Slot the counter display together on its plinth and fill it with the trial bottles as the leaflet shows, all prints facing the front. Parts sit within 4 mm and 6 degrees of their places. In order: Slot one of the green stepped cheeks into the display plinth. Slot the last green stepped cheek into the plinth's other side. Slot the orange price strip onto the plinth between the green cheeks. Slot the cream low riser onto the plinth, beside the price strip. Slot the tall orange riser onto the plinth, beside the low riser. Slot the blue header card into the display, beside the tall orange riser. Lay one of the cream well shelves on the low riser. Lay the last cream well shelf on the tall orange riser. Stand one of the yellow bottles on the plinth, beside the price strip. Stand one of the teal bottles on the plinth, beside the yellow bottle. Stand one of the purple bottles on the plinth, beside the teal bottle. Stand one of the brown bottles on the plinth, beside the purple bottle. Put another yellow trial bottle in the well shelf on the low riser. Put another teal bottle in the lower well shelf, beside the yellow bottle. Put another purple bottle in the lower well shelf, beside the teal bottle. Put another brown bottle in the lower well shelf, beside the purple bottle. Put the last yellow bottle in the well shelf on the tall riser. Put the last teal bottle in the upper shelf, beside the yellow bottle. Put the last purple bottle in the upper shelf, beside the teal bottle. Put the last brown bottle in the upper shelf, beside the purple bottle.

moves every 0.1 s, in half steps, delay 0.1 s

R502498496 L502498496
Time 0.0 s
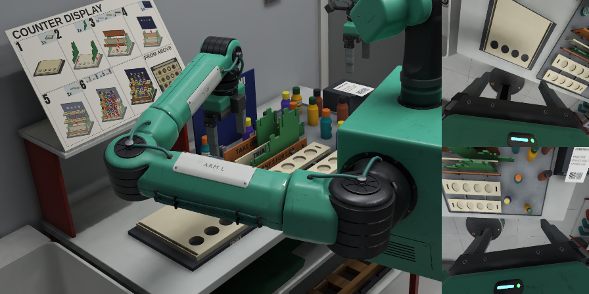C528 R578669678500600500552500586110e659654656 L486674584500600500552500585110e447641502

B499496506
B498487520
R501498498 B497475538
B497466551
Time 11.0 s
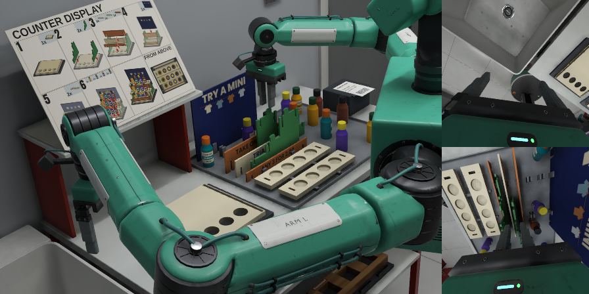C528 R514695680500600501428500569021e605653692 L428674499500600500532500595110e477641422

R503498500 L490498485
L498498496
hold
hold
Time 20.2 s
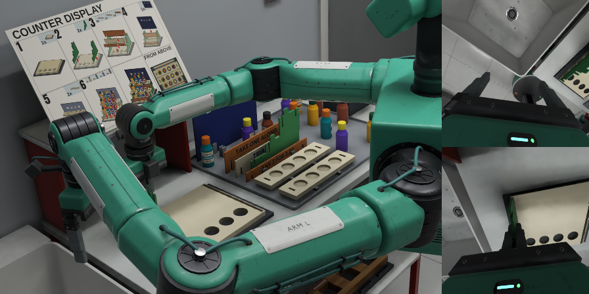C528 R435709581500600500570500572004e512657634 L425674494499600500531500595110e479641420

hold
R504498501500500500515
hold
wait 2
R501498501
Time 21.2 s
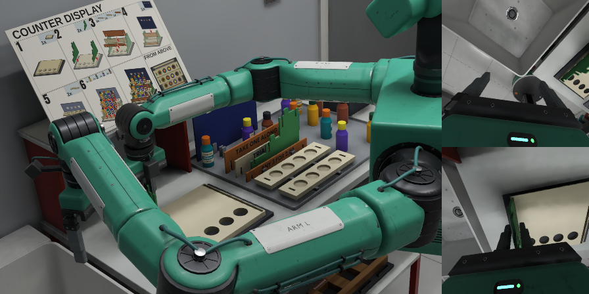C528 R435709581500600500570500572019e512657634 L425674494499600500531500595110e479641420

R504480501
R504460501
R501438501
R504424504
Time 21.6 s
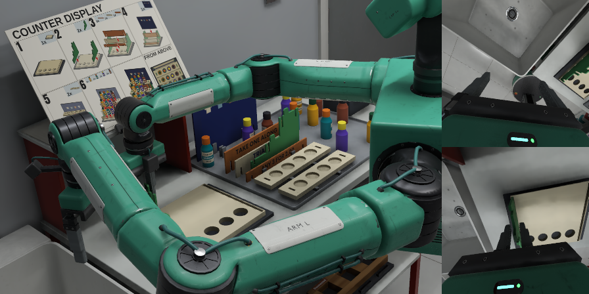C528 R435704581500600500570500572019e512655634 L425674494500600500531500595110e479641420

R514426514500506500500e504460510
R529434530500514500500e516464529 Le497504503
R554452557500524500500e536478561
R574468579500534500500 Le496508507
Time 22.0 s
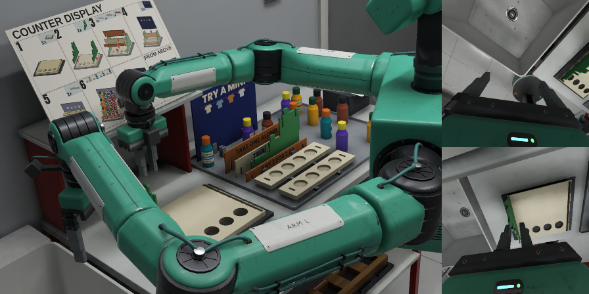C528 R439689585500600500575500567019e513647638 L426675494499600500531500595110e479641420

R584476591500540500500
R589486593499542499500
R590496594500544497500
R589496593500544497500
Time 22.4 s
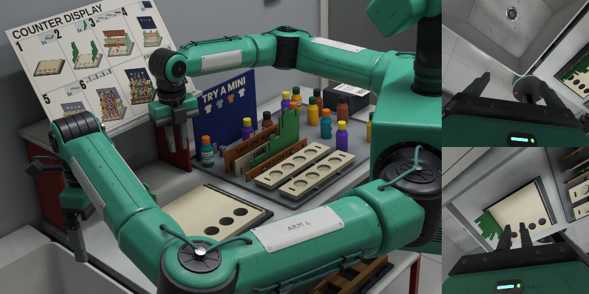C528 R457685605499600500591501542019e528645659 L426674494499600500531500595110e479641420

R590496594499544499500
R592498595499544499503
R590498594501542499500e598504563
R590500594501542499500e602500555
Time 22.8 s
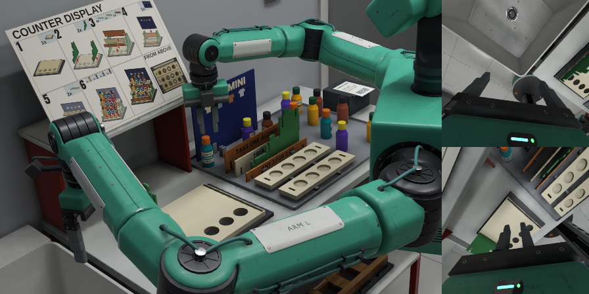C528 R476685625499600500599501510022e548648676 L426674494500600500531500595110e479642420

R590500594500544497500e609506551
R590500594499544499500e611504542
R590500594500544500500
R589500593501542499500
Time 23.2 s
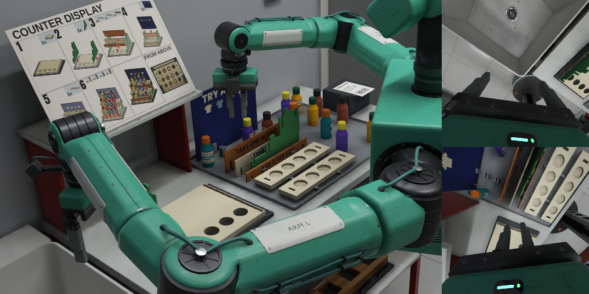C528 R495685645500600500597500478022e572648687 L426674494500600500531500595110e479642420

R587502591501542499500
R587504591500542500500
R586508590500542500500
R580512584501540499500
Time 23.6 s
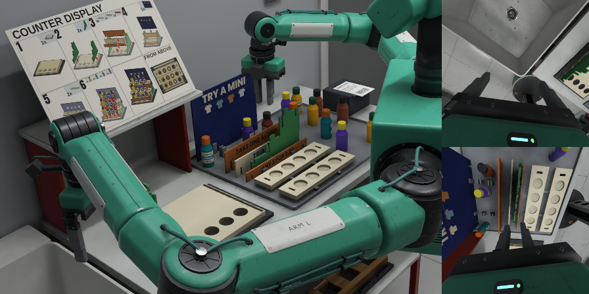C528 R514686665499600500585500448022e598650692 L426674494499600500531500595110e478642420

R564520566501530499500
R546528547501522499500
R525532523500512500500
R509530505500504500500
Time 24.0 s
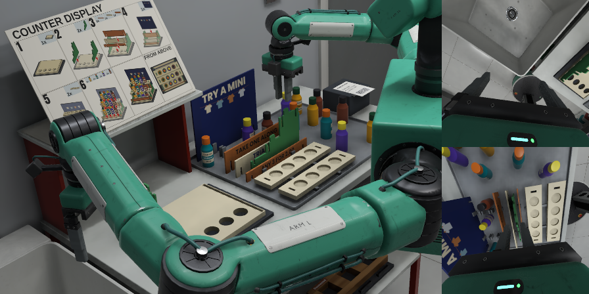C528 R527691679500600500572500431022e616651691 L426674494499600500531500595110e478642420

R501518499
R501504499
hold
hold
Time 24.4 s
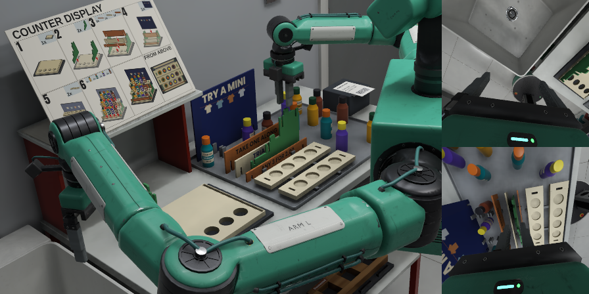C528 R527695679500600500572500431022e618652691 L426674494499600500531500595110e478642420

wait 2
R500498497
R498498496
hold
R501498496
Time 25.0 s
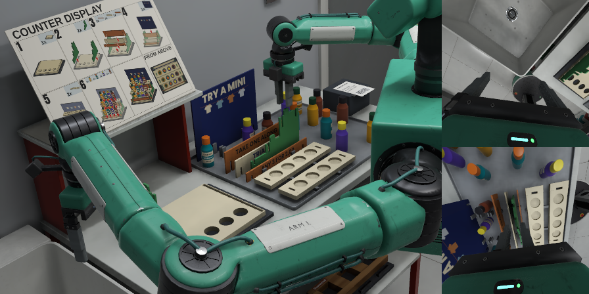C528 R526695679500600500572500431022e618652691 L426674494499600500531500595110e478642420

hold
hold
R506510500e503490500
R508524500500500503500
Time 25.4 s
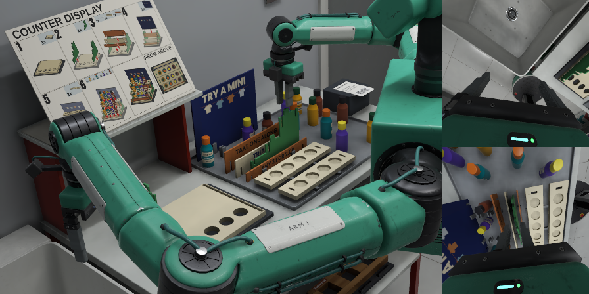C528 R526695678500600500572500431022e618652691 L426674494499600500531500595110e478642420

R507536498
R504542498
R501544499
R501542499
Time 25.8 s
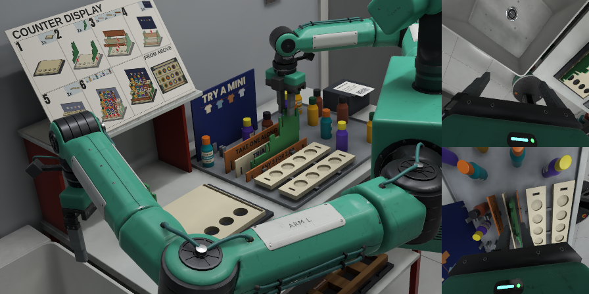C528 R527704679499600500572501431022e620651690 L426674494499600500531500595110e479641420

R503534497
R503526497
R503514497
hold
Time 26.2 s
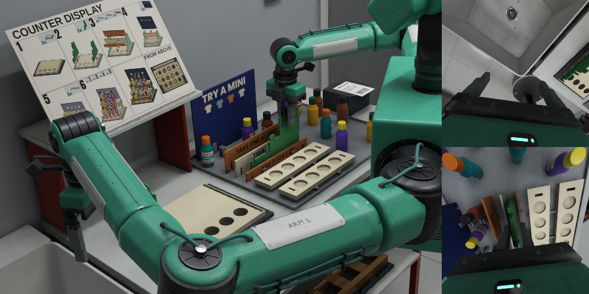C528 R528711678499600500572501431022e620652690 L426674494499600500531500595110e478641420

hold
R501498499500500500477
hold
hold
hold
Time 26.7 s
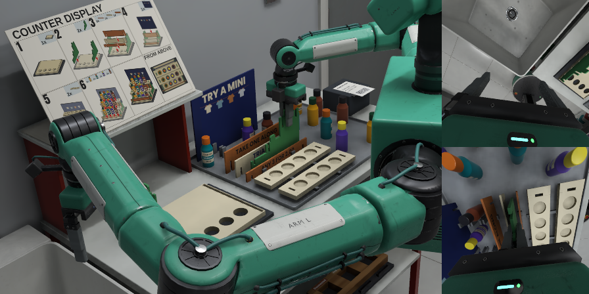C528 R528711678499600500572501431005e620652690 L426674494499600500531500595110e478641420

hold
hold
R501482499
R501464499
R501442499
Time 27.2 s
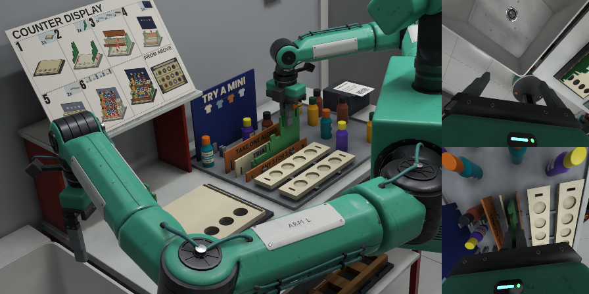C528 R527710678499600500572501431004e620652690 L426674494499600500531500595110e478641420

R501424499
R501418499
R500422500
R499438499
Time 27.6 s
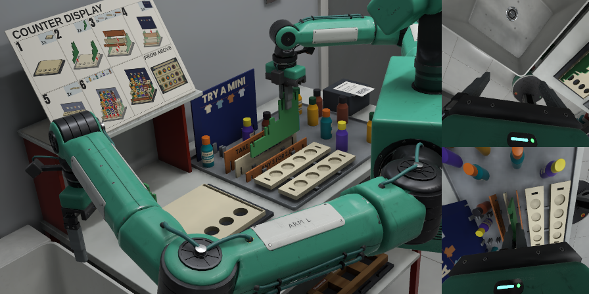C528 R528696678499600500572501431004e620651690 L426674494499600500531500595110e478641420

R500458497
R503480497
hold
R503498500
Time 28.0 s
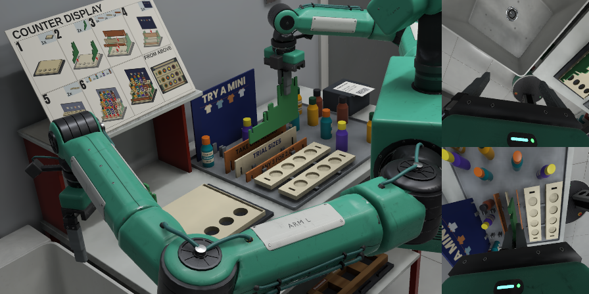C528 R527686678499600500572501431004e618650691 L426674494499600500531500595110e478641420

hold
R500496497
R494486489500494500500
R485476478500486500500
R463480454500466500500
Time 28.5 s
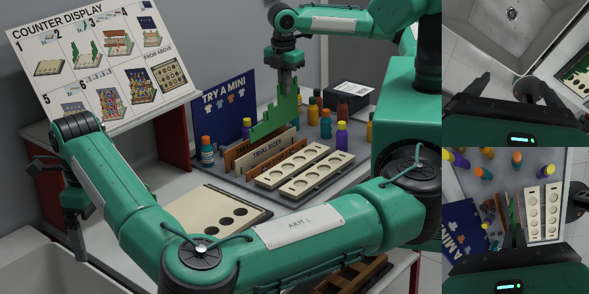C528 R527685678499600500573501432004e617650691 L426674494499600500531500595110e478641420

R442490428500446500500e420494506 Le499500501
R424502409500434500500e398496503
R417510399500426500500e380498496
R417514396500422500500
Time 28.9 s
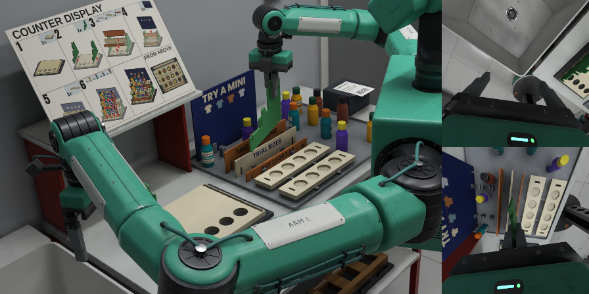C528 R515683664499600500593500463004e601649692 L426674494499600500531500595110e478641420

R415516395499422501500
R414522399499424501500
R413528403500422503500
R413534409500424503500e384510456
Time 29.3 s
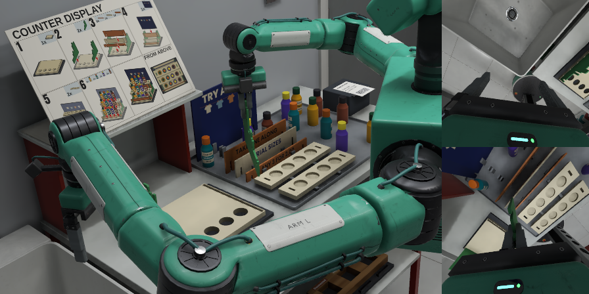C528 R496687642500600500598500520004e574650688 L426674494499600500531500595110e478641420

R417540419500430500500
R433540439499446501500
R457540461499464501500
R480538484500482503500
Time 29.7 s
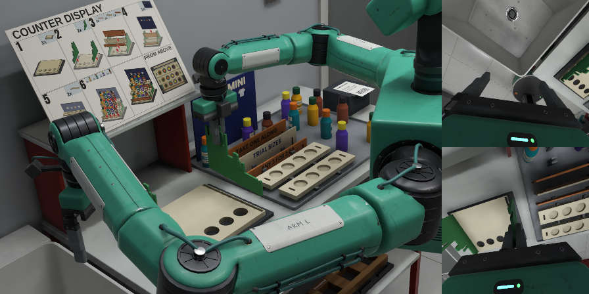C528 R478696624500600500575500566004e552654679 L425674494500600500531500595110e478641420

R497534497500494503500
R504518501
hold
R501500501
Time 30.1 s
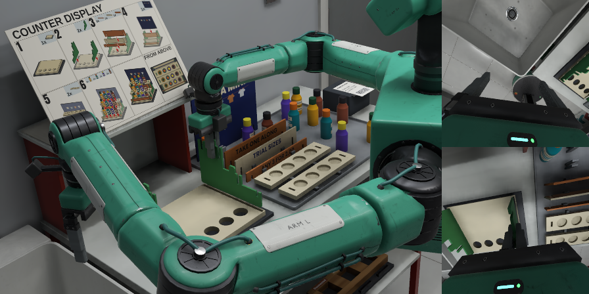C528 R475703622499600500569501572004e550657677 L426674494499600500531500595110e479641420

hold
hold
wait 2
R504496501
hold
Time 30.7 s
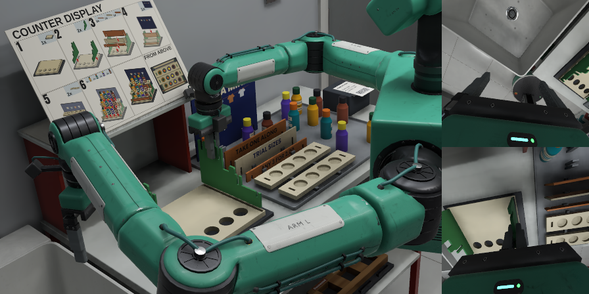C528 R475703622499600500569501572004e550657677 L426674494499600500531500595110e479641420

hold
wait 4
R503504500501500499500
R503508500
R503510500
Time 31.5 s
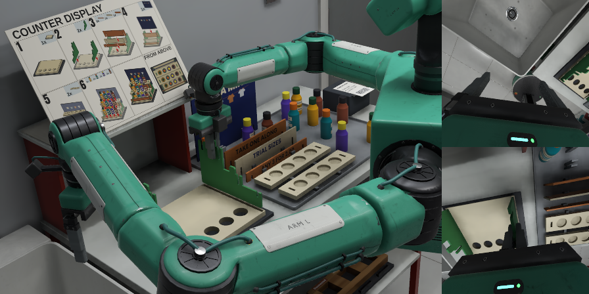C528 R475704623500600500569500572004e550657677 L426674494499600500531500595110e479641420

R503512500
R503514500
R503516500
R503516500
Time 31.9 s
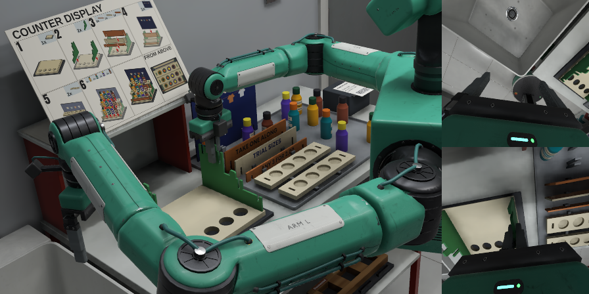C528 R475707623500600500569500572004e550658677 L426674494499600500531500595110e479641420

R503512500
hold
hold
R503500500500500500515
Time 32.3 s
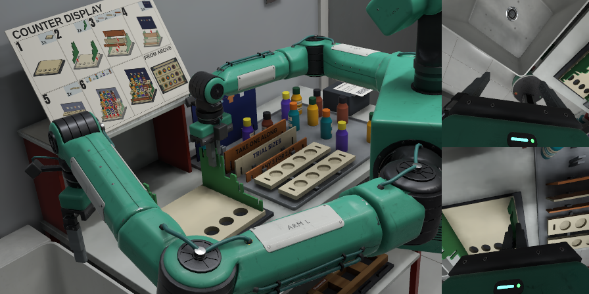C528 R475709623500600500569500572004e550660677 L426674494499600500531500595110e479641420

hold
hold
hold
hold
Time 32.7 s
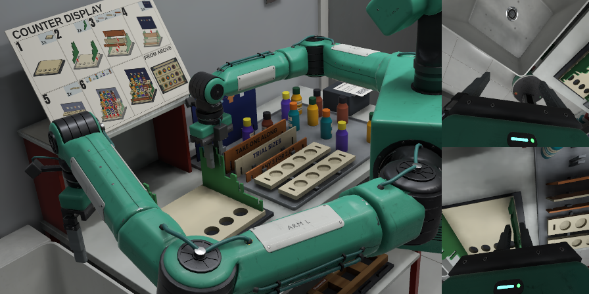C528 R475710623500600500569500572019e550660677 L426674494499600500531500595110e479641420

hold
R500478500
R500456500
R503432500e490468496
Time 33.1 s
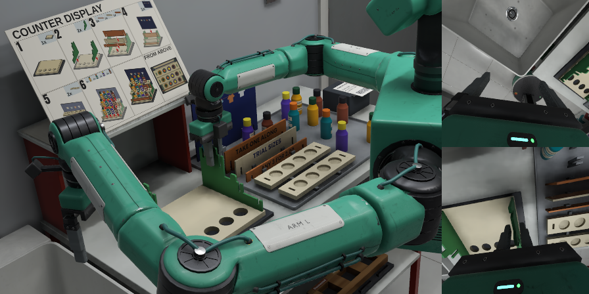C528 R475706623500600500569500572019e550659677 L426674494499600500531500595110e479641420

R506420503500498500500e491458497
R512422511500488500500 Le497496506
R525438523500476500500
R548470545500454500500
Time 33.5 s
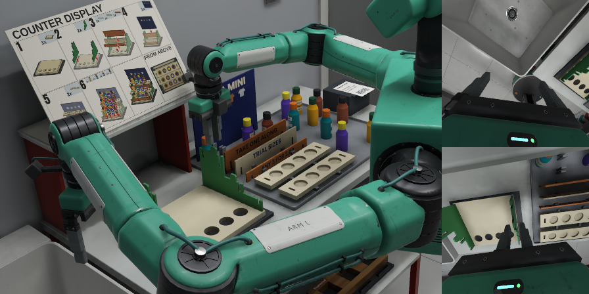C528 R477691624500600500565500576019e550651678 L425674494500600500531500595110e479641420

R570504563500432500500
R584532577500418500500
R588548584500412500500
R590558585499410499500
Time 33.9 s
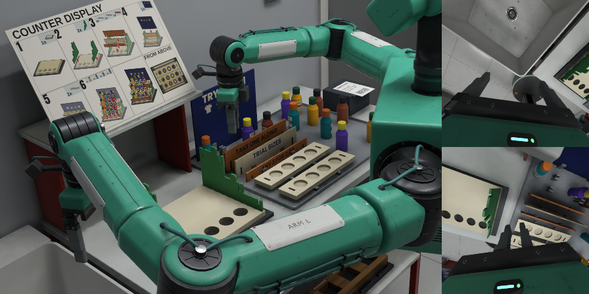C528 R492693638500600500518500598019e567652685 L426674494499600500531500595110e479641420

R588564581499410499500e617512525
R585568578500412500500e614504517
R581572574500416500500
R567576561501432499500
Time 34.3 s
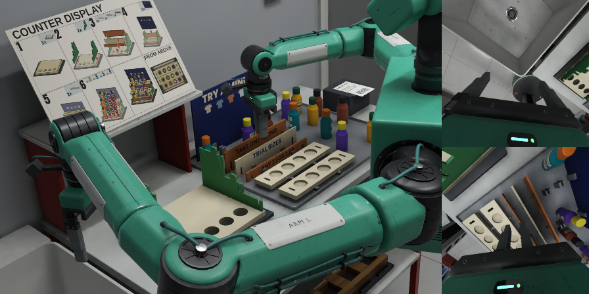C528 R510708656500600500453500588019e593655691 L426674494499600500531500595110e479640420

R548576543501450499500
R526562522500472500500
R510544507
R503520500
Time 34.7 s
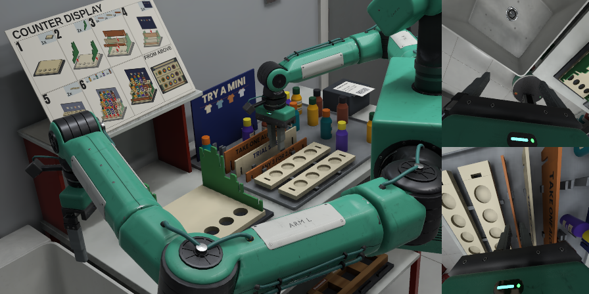C528 R519723664501600500428501569019e607657692 L426674494499600500531500595110e479641420

R501504499
hold
R501498499
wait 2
R500498497
hold
R500498497
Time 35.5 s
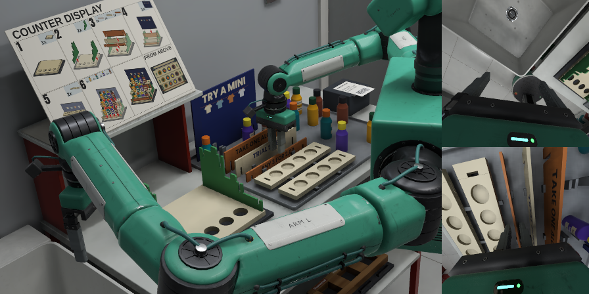C528 R519725664501600500428500570019e607658692 L426674494499600500531500595110e479641420

hold
hold
hold
R501516496
R501534496
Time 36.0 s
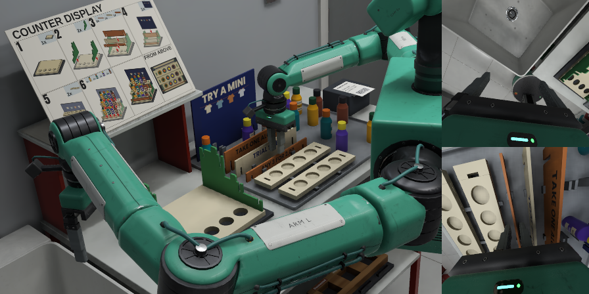C528 R518725664501600500428500570019e606658692 L426674494499600500531500595110e479641420

R500540497
R500534500
R501520499
hold
